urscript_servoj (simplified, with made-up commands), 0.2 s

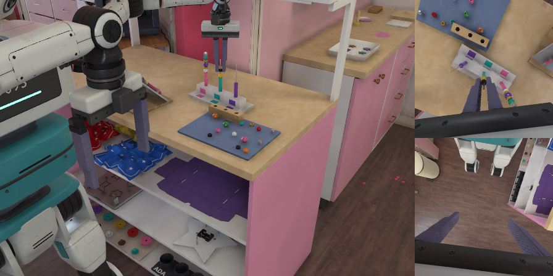R joints 113 7 -87 93 -67 94 -93, 371 37 235, 0 0 -100, 0 100 0, 128. L joints 64 113 -71 65 -79 89 -109, 150 767 138, 0 0 -100, -88 -47 0, 14. Torso joints 377. Base. Camera 853 -380 665, -47 71 -52, 84 55 -1
right: servoj([1.9694, 0.1263, -1.5217, 1.6148, -1.1699, 1.6474, -1.6274])
right: rq_move(0)
left: servoj([1.1097, 1.9805, -1.2342, 1.1340, -1.3732, 1.5595, -1.8942])
left: rq_move(228)
set_torso([0.377])
set_base([0.000, 0.000, 0.0000])

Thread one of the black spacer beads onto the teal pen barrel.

left: servoj([1.1154, 1.9800, -1.2680, 1.1398, -1.3625, 1.5308, -1.8941])
left: rq_move(235)
